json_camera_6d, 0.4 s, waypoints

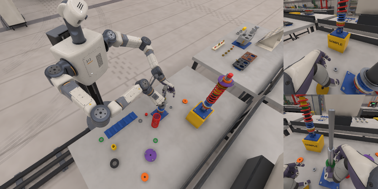R 159 42 952, 45 23 86, 58 66 -48, 18, tips 18 23 107, 17 68 108, 6 44 67, -10 42 60, -22 41 54. L 222 11 1080, -1 95 31, -100 0 -3, 48, tips 15 -4 124, 15 -90 126, 6 -44 74, -10 -40 66, -21 -39 59. Base. Camera 987, 3 -60 -80
{"right": {"position": [0.159, 0.042, 0.952], "rotation": [0.678, -0.718, -0.157, 0.583, 0.656, -0.480], "gripper": 0.018, "thumb": [0.018, 0.023, 0.107], "index": [0.017, 0.068, 0.108], "middle": [0.006, 0.044, 0.067], "ring": [-0.010, 0.042, 0.060], "little": [-0.022, 0.041, 0.054]}, "left": {"position": [0.222, 0.011, 1.080], "rotation": [0.023, 0.308, -0.951, -1.000, -0.004, -0.026], "gripper": 0.048, "thumb": [0.015, -0.004, 0.124], "index": [0.015, -0.090, 0.126], "middle": [0.006, -0.044, 0.074], "ring": [-0.010, -0.040, 0.066], "little": [-0.021, -0.039, 0.059]}, "base": [0.000, 0.000, 0.000]}

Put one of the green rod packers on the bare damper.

{"right": {"position": [0.160, 0.042, 0.952], "rotation": [0.679, -0.717, -0.156, 0.582, 0.656, -0.480], "gripper": 0.022, "thumb": [0.017, 0.020, 0.108], "index": [0.017, 0.072, 0.108], "middle": [0.006, 0.044, 0.066], "ring": [-0.010, 0.042, 0.060], "little": [-0.022, 0.041, 0.054]}, "left": {"position": [0.222, 0.011, 1.080], "rotation": [0.023, 0.308, -0.951, -1.000, -0.004, -0.026], "gripper": 0.049, "thumb": [0.015, -0.003, 0.124], "index": [0.015, -0.091, 0.126], "middle": [0.007, -0.044, 0.073], "ring": [-0.010, -0.041, 0.066], "little": [-0.022, -0.040, 0.058]}, "base": [0.000, 0.000, 0.000]}
